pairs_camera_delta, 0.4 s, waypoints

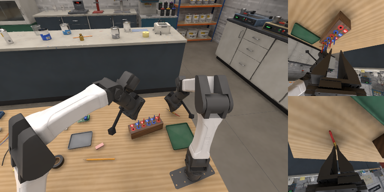R 181 96 851, -35 47 81, -66 49 -57, 5. L -52 103 634, 35 37 86, -75 -44 50, 24. Camera 1503, 0 -75 -66

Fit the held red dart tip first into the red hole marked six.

R: position x=-16 y=-43 z=-51 rotation rx=-4.6 ry=+1.4 rz=+7.5 grip=-5 | L: position x=-46 y=-40 z=-4 rotation rx=+13.0 ry=+7.4 rz=-2.4 grip=+4
